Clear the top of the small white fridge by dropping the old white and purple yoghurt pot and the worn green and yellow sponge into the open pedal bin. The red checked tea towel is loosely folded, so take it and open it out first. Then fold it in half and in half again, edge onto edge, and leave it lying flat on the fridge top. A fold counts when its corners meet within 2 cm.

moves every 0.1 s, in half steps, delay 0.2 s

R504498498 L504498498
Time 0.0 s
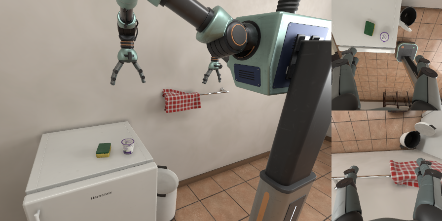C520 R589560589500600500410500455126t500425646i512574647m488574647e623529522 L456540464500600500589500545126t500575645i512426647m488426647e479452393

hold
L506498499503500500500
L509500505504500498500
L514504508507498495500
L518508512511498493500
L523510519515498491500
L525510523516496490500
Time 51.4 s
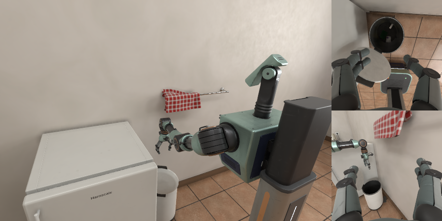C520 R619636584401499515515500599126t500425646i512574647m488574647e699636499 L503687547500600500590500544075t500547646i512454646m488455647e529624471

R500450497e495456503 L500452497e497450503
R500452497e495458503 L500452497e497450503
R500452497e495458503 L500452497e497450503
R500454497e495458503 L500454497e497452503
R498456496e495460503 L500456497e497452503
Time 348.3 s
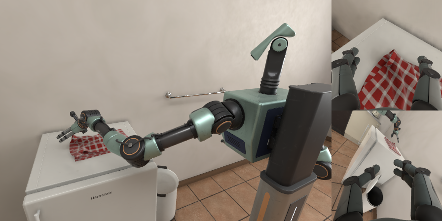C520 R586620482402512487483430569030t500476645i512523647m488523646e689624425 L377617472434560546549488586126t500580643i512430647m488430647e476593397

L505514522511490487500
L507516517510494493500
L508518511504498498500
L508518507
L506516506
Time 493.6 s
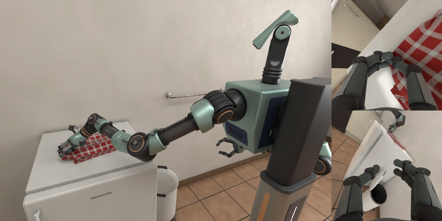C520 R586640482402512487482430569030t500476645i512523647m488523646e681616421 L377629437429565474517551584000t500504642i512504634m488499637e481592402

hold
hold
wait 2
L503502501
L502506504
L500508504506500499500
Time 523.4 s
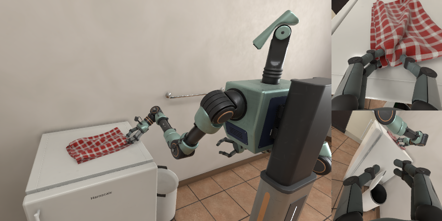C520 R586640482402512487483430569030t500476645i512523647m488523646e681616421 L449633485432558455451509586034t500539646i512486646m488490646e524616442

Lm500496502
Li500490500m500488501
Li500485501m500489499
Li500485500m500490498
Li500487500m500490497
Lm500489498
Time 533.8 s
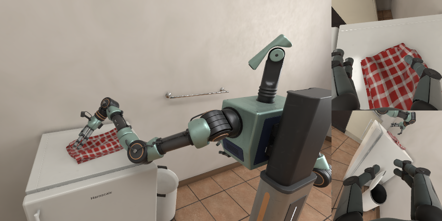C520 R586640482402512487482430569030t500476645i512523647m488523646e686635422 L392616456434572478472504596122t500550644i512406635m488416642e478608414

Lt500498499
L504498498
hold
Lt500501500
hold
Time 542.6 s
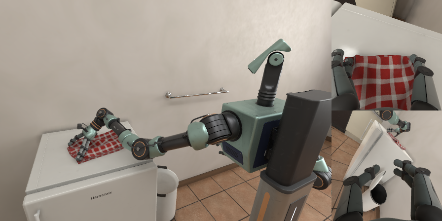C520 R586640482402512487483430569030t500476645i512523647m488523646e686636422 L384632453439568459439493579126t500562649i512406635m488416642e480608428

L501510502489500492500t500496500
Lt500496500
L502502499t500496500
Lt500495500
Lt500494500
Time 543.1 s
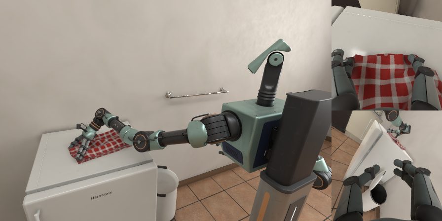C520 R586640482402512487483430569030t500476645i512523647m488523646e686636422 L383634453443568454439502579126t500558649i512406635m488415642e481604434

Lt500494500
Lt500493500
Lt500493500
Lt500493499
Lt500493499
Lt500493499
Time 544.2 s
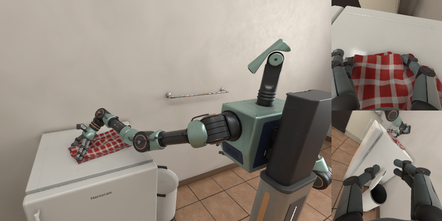C520 R586640482402512487483430569030t500476645i512523647m488523646e686636422 L383634453443568454439503579111t500538646i512406635m488415642e481604434

L502500499t500496498
hold
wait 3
L502500499504500503500
hold
hold
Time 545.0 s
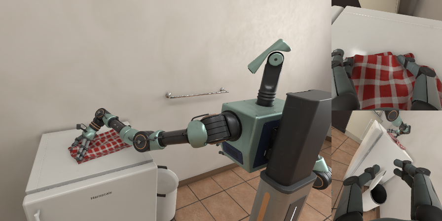C520 R586640482402512487483430569030t500476645i512523647m488523646e686636422 L383634453443568454439503579104t500531643i512406635m488415642e481604434

hold
L502502499t500523503
Lt500522503
Lt500521502
Lt500516500
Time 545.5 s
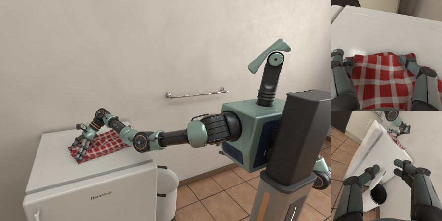C520 R586640482402512487483430569030t500476645i512523647m488523646e686636422 L383634453443568454439502580119t500547646i512406635m488415642e481605433

Lt500515500
Lt500514499
Lt500514498
Lt500515496
Lt500516494
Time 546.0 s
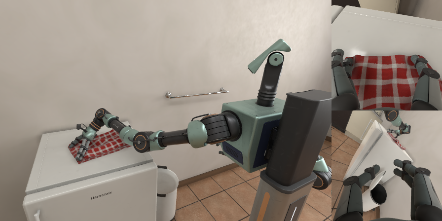C520 R586640482402512487483430569030t500476645i512523647m488523646e686636422 L383634453443568454439502580126t500569646i512406635m488415642e481605433

hold
hold
hold
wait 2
L502496499
L502488499
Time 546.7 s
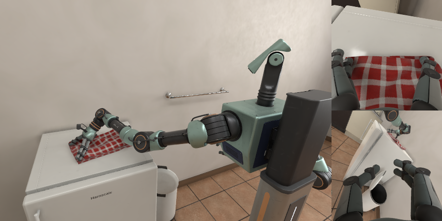C520 R586640482402512487483430569030t500476645i512523647m488523646e686636422 L383634453443568454439502579126t500583641i512406635m488415642e481605433

L501480497
L501470497
L502458499t500501500
L502452499
L502450499
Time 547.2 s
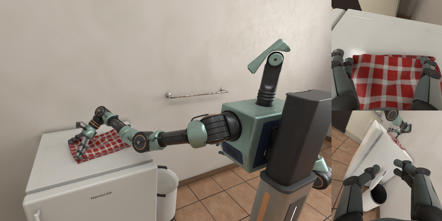C520 R586640482402512487482430569030t500476645i512523647m488523646e686636422 L383629453443568455439501580126t500585640i512406635m488416642e480603433

L502452499
L504470500
hold
hold
L502496499
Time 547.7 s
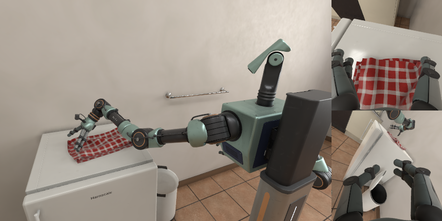C520 R586640482402512487482430569030t500476645i512523647m488523646e686636422 L383620453442568455439501579126t500585640i512406635m488416642e479601434

hold
hold
Lt500495503m500510504
Lt500496502m500508503
Lt500492504m500508502
Lt500493503m500507501
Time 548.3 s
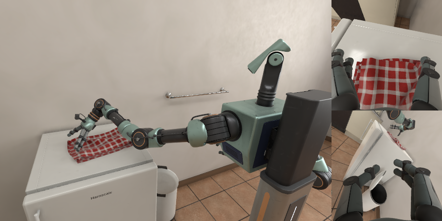C520 R586640482402512487482430569030t500476645i512523647m488523646e686636422 L383620453442568455439501579126t500583641i512406635m488421644e479600434

Lt500494503m500507501
Lt500495502m500508501
Lm500507501
Lt500497501
Lt500497501
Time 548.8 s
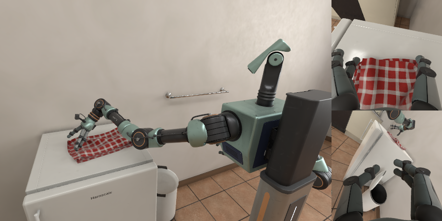C520 R586640482402512487482430569030t500476645i512523647m488523646e686636422 L383620453442568455439501579126t500574645i512406635m488432646e479600434

Lt500497501
Lt500497501
Lt500497501
L504498500t500496500
L510498506502500499500t500496500
L517500516503500496500t500496500
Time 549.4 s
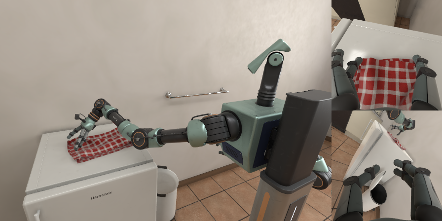C520 R586640482402512487482430569030t500476645i512523647m488523646e686636422 L383620453442568455439501579126t500569647i512406635m488436647e479600434

L529502530502502492500t500494501
L541504542505502488500t500494501
L547504550507502487500t500494500
L552506554509502486500t500495500
L551506552507502487500t500495500
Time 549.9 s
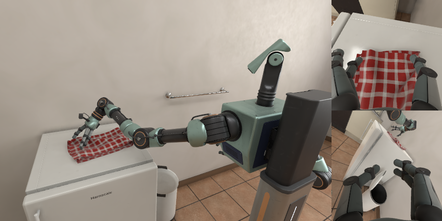C520 R586640482402512487482430569030t500476645i512523647m488523646e686636422 L390621460447573458440503580123t500561648i512406635m488436647e481601438

L545504546505502488500t500494500
L534502534504502491500t500494499
L522502520503500494500t500494499
L512500509t500494499
Lt500493499
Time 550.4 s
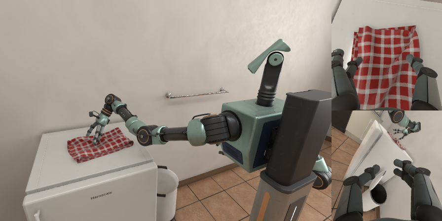C520 R586640482402512487483430569030t500476645i512523647m488523646e686636422 L401623472454580462442505581114t500552648i512406635m488436647e484601444

Lt500493498
Lt500493498
Lt500493498
Lt500495498
L502504499499500498500t500497499
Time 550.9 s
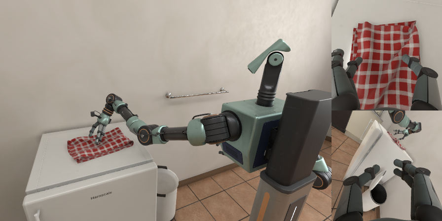C520 R586640482402512487483430569030t500476645i512523647m488523646e686636422 L402624473454581463442505581104t500542645i512406635m488436647e484601444

L501518497499502498500
L499528498499502498500
L499530498497502499500t500501500
L502524499
L502516499
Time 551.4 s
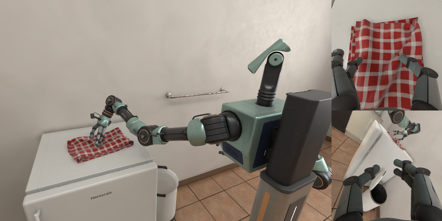C520 R586640482402512487482430569030t500476645i512523647m488523646e686636422 L401628473455581462443506582100t500538644i512406635m488436647e485602444

L502508499
L504506498
L504504498
L502500499
hold
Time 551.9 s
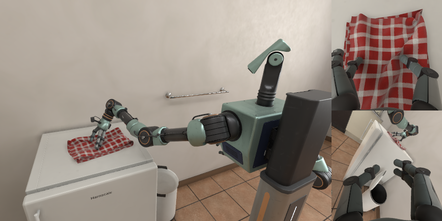C520 R586640482402512487482430569030t500476645i512523647m488523646e686636422 L401632473455581462443507582101t500539644i512406635m488436647e485603443

hold
Lt500516502m500495500
Lt500512504
Lt500511503m500495500
Lt500509502m500496500
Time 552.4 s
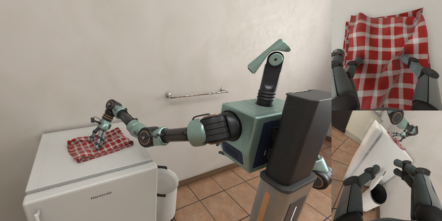C520 R586640482402512487483430569030t500476645i512523647m488523646e686636422 L401633473455581462443507582113t500549646i512406635m488432647e485603443

Lt500512501
Lt500513500
Lt500514498
Lt500514497
hold
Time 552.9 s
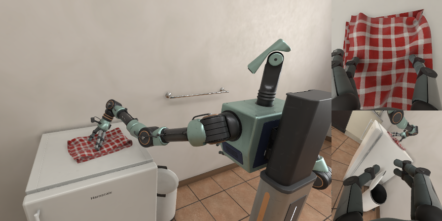C520 R586640482402512487483430569030t500476645i512523647m488523646e686636422 L401632473455581462443507582126t500565648i512406635m488428647e485603443

hold
hold
hold
L502498499501500502500
L504500498504500503500
L505500497503498501500
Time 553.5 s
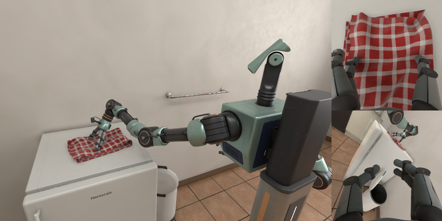C520 R586640482402512487483430569030t500476645i512523647m488523646e686636422 L401632473455581462443507582126t500575645i512406635m488428647e485603443

L505500497500496500500
L506496499500496500500
L506498499500494500500
L507498496500494500500
L505498497500496500500
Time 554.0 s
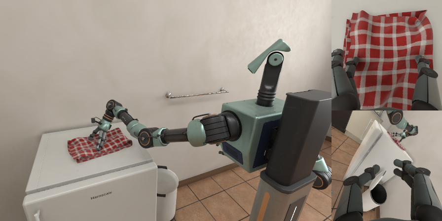C520 R586640482402512487483430569030t500476645i512523647m488523646e686636422 L402633473456581461440505580126t500575645i512406635m488428647e485604443

hold
L504496498
hold
hold
L502498499
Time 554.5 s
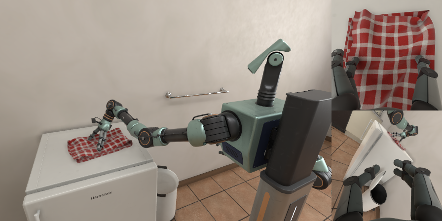C520 R586640482402512487483430569030t500476645i512523647m488523646e686636422 L403633472456581461439506579126t500575645i512406635m488428647e485604443

hold
hold
L501500502501500502500
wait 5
L504498500500498500500
L505498502500496500500
L504498503500494500500
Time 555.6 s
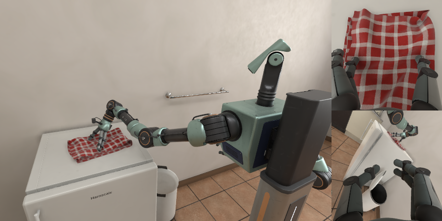C520 R586640482402512487483430569030t500476645i512523647m488523646e686636422 L402633473456581461439505579126t500575645i512406635m488427647e485604444

L504498503
L505498502503496501500
hold
L502498499500498500500
hold
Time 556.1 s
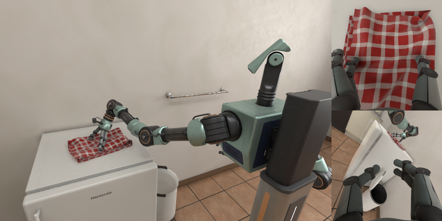C520 R586640482402512487483430569030t500476645i512523647m488523646e686636422 L403633474457581460436504576126t500575645i512406635m488427647e486603445

hold
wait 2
R502500499 L502496499
Re497494499 L502492499e500494500
Re495486498 L502484499e500486500
Re494478497 L502476499e500478500
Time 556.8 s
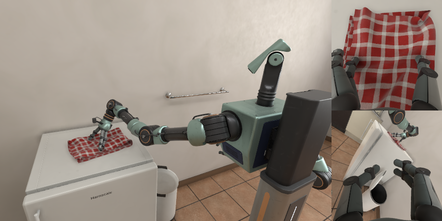C520 R586640482402512487482430569030t500476645i512523647m488523646e686636422 L403633474458581459435505576126t500575645i512406635m488427647e486602445

Re491474496 L503470496e500472500
Re491470496 L504464498e500468500
Re498498501 L502504499e501500502
Re505522504 Le501520502
hold
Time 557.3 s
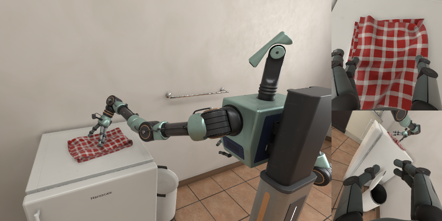C520 R586640482402511487483429569030t500476645i512523647m488523646e685631421 L403628474457581459435504576126t500575645i512406635m488427647e486597445

hold
hold
hold
L502494499
Re496490500 L502486499e501486502
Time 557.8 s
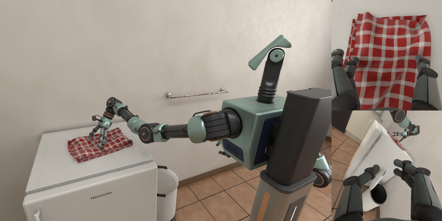C520 R586640482402512487483430569030t500476645i512523647m488523646e685633422 L403630474458581459435505576126t500575645i512406635m488427647e486599445

R502500499e492480498 L503476501e501476502
Re492472498 L504470498e501470502
Re490470498 L504466498e500468500
Re490466498 L502460499e500462500
Re489464501 L502458499e501458502
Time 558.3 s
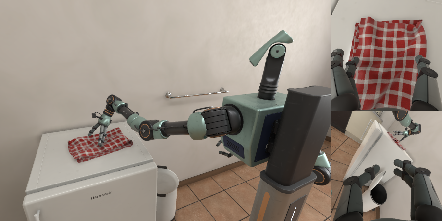C520 R586640482402512487483430569030t500476645i512523647m488523646e684628421 L403624474458581459435505576126t500575645i512406635m488427647e486593445

Re489462501 L502456499e501458502
Re490464503 L504458498e500458500
Re490466503 L504460498e501460502
R502498499e491470505 L502462499e501464502
Re493474504 L502466499e501468502
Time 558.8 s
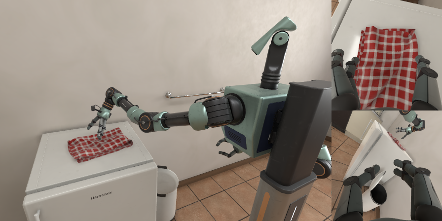C520 R586640482402511487483430569030t500476645i512523647m488523646e681618421 L403614474458581459435505576126t500575645i512406635m488427647e486583445

Re495478503 L502472499e501474502
R502498499 L504480498e501482502
hold
hold
L502496499
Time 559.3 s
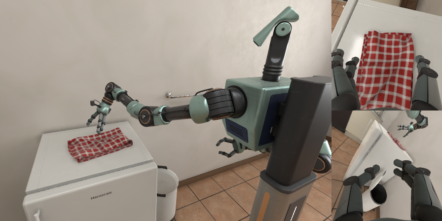C520 R586640482402512487483430569030t500476645i512523647m488523646e680613422 L403608474458581459435505576126t500575645i512406635m488427647e486577445

hold
hold
hold
L511500508501504502500
L522506520503508505500
L540512536505514509500
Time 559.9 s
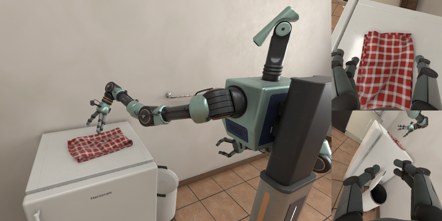C520 R586640482402512487482430569030t500476645i512523647m488523646e680613422 L403608474458581459435505576126t500575645i512406635m488427647e486577445

L553516549508520511500
L564522561510524515500
L566526564509524516500
L565526563509524516500
L557520556509522513500
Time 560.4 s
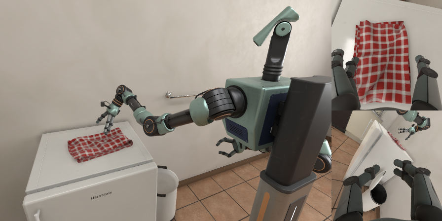C520 R586640482402512487482430569030t500476645i512523647m488523646e680613422 L415613486444578473449493586126t500575645i512406635m488427647e496594443

L545516542507518510500
L528508526504510507500
L513504511502504504500
hold
L502498499
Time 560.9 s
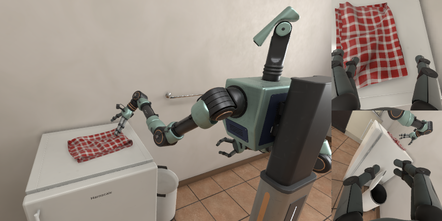C520 R586640482402512487482430569030t500476645i512523647m488523646e680613422 L426617498433573486463484592126t500575645i512406635m488427647e504602443

hold
hold
hold
L508516498
L512532498
L514532497
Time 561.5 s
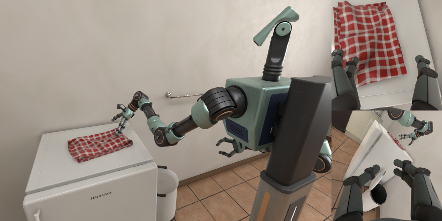C520 R586640482402512487483430569030t500476645i512523647m488523646e680613422 L426618498433573486464484592126t500575645i512406635m488427647e505603442

L512520498
L512514496
L512514496
L512516496
L514516497
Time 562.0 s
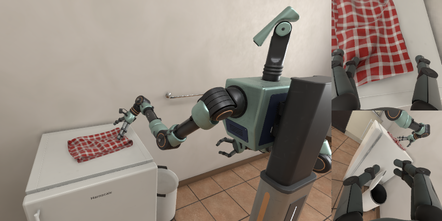C520 R586640482402512487482430569030t500476645i512523647m488523646e680613422 L429625498433573486464484592126t500575645i512406635m488428647e508606441

L516508496
L518502495
L520500494
L520500494
L519500492
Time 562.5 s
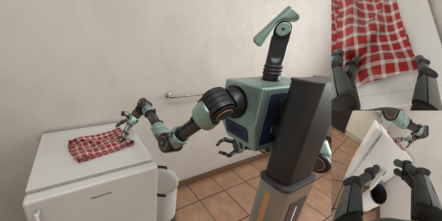C520 R586640482402512487482430569030t500476645i512523647m488523646e680613422 L433628497433573486464484592126t500575645i512406635m488428647e510608439

L519500492
hold
hold
L502500499
hold
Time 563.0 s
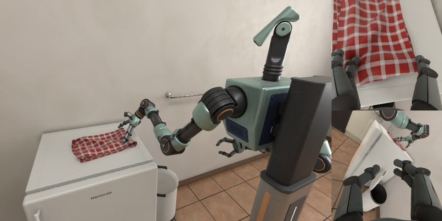C520 R586640482402512487483430569030t500476645i512523647m488523646e680613422 L436628496433573486464484592126t500575645i512406635m488428647e512610438

L502498499
hold
L504498500500504500500
L507500501497512499500
L510500502496516497500
L513502502496518497500
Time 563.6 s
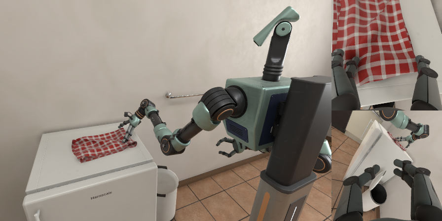C520 R586640482402512487482430569030t500476645i512523647m488523646e680613422 L437628496433573487466485593126t500575645i512406635m488428647e513611437

L510502502495514498500
L505504502490506498500
L502506504489500497500
L501508502489500497500
L500508500487500498500
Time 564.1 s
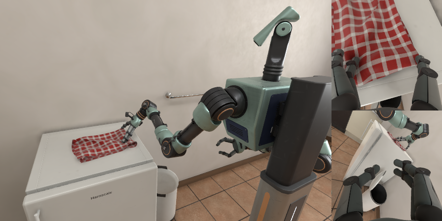C520 R586640482402512487483430569030t500476645i512523647m488523646e680613422 L439629497433574491476491597126t500575645i512406635m488428647e513612436

L502508499487500498500
L501506502489500497500
L501506502489500497500
L501506502490500498500
hold
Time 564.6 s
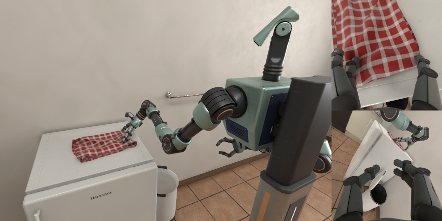C520 R586640482402512487483430569030t500476645i512523647m488523646e680613422 L439632498436575482476503597126t500575645i512406635m488428647e514609442

hold
hold
hold
L501488497
L501474497
L499458498
